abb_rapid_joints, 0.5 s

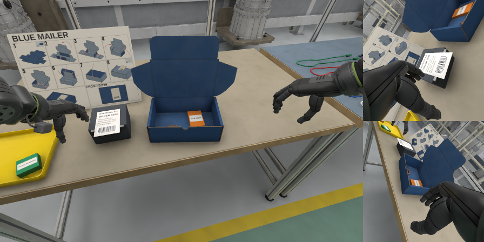R joints 97 80 -79 117 108 -66 -13, 448 -267 187, 4 4 -100, 64 77 6, 43, tips 13 11 104, 18 67 105, 3 67 105, -10 68 102, -23 70 92. L joints 124 82 -120 127 73 -60 30, 461 303 119, 4 11 -99, -95 32 -1, 73, tips 13 3 105, 18 -82 105, 4 -82 105, -10 -82 102, -23 -83 89. Torso joints 601. Base. Head 0 45. Camera 134 0 474, 71 0 -71, 0 -100 0
T_ROB_R: MoveAbsJ [96.9,80.0,-78.9,116.7,108.0,-66.0,-13.1], vmax, fine, tool0;
T_ROB_R: g_MoveTo 43.4;
T_ROB_R: Set_thumb [12.7,11.4,104.3];
T_ROB_R: Set_index [17.6,67.3,105.4];
T_ROB_R: Set_middle [3.2,67.5,105.1];
T_ROB_R: Set_ring [-10.3,67.8,102.1];
T_ROB_R: Set_little [-22.9,69.8,91.9];
T_ROB_L: MoveAbsJ [124.4,81.7,-119.5,127.3,73.1,-60.2,29.6], vmax, fine, tool0;
T_ROB_L: g_MoveTo 72.8;
T_ROB_L: Set_thumb [12.9,3.5,104.7];
T_ROB_L: Set_index [17.7,-82.1,105.4];
T_ROB_L: Set_middle [3.6,-81.8,105.3];
T_ROB_L: Set_ring [-10.3,-82.0,102.2];
T_ROB_L: Set_little [-23.1,-82.7,88.5];
Set_torso [601.1];
Set_base [0.0,0.0,0.0];
Set_head [0.1,44.8];

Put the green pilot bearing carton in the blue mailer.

T_ROB_R: MoveAbsJ [96.9,80.0,-78.9,116.7,107.9,-66.1,-13.0], vmax, fine, tool0;
T_ROB_R: g_MoveTo 43.6;
T_ROB_R: Set_thumb [12.8,11.7,104.5];
T_ROB_R: Set_index [17.5,68.1,105.4];
T_ROB_R: Set_middle [3.3,67.3,105.0];
T_ROB_R: Set_ring [-10.3,68.0,101.6];
T_ROB_L: MoveAbsJ [122.5,93.2,-117.4,128.8,58.0,-78.1,54.1], vmax, fine, tool0;
T_ROB_L: Set_thumb [13.0,3.1,104.7];
T_ROB_L: Set_index [17.7,-82.5,105.4];
T_ROB_L: Set_middle [3.6,-81.3,105.4];
T_ROB_L: Set_ring [-10.3,-82.1,102.1];
T_ROB_L: Set_little [-23.0,-82.9,88.8];
Set_base [-0.1,0.2,0.0];
